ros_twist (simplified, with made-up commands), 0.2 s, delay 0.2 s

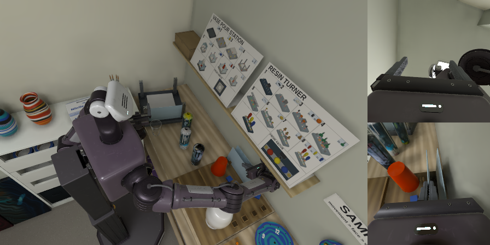R 664 -270 131, 11 78 -62, 99 -17 -4, 3. L 230 184 429, 0 0 100, -95 32 0, 110. Base. Camera -23 -463 1174, 42 47 -78, 82 -57 9

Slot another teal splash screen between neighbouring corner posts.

right_twist: {linear: {x: 0.008, y: 0.000, z: 0.062}, angular: {x: 0.01, y: 0.01, z: 0.00}}
right_gripper: {position: 0.000}
left_twist: {linear: {x: 0.002, y: -0.001, z: 0.000}, angular: {x: 0.00, y: 0.00, z: 0.00}}
left_gripper: {position: 0.110}
cmd_vel: {linear: {x: 0.000, y: 0.000}, angular: {z: 0.00}}
